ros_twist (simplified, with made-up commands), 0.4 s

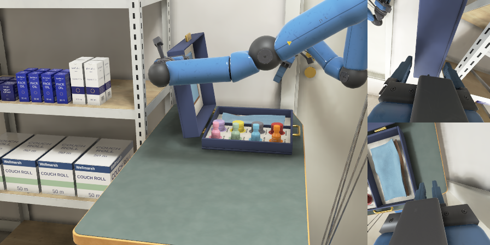R 368 -452 159, 41 -1 -91, -3 -100 0, 20. L 697 3 328, 1 -100 0, 99 1 -17, 82. Base. Camera 305 1556 661, 22 -92 -33, -97 -23 -2

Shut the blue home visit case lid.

right_twist: {linear: {x: 0.000, y: 0.000, z: 0.000}, angular: {x: 0.00, y: 0.00, z: 0.00}}
right_gripper: {position: 0.020}
left_twist: {linear: {x: -0.004, y: 0.003, z: 0.004}, angular: {x: 0.00, y: -0.02, z: 0.00}}
left_gripper: {position: 0.079}
cmd_vel: {linear: {x: 0.000, y: 0.000}, angular: {z: 0.000}}
